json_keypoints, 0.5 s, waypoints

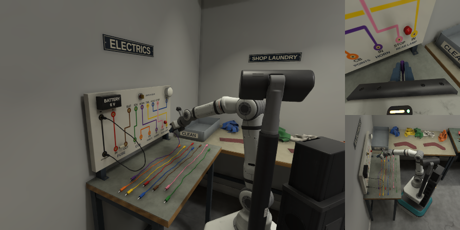R 635 168 118, 74 23 -63, 30 -95 0, 10. Base. Camera -420 597 492, 90 -37 -23, -38 -93 0
{"arm": {"points": [545.7, 140.8, 193.2, 630.1, 182.9, 117.5, 639.2, 153.8, 117.6]}, "base": [0.0, 0.0, 0.000]}

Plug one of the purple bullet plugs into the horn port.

{"arm": {"points": [544.7, 152.7, 193.3, 614.7, 215.3, 117.9, 626.5, 199.2, 118.1]}, "base": [-0.1, 0.0, 0.000]}
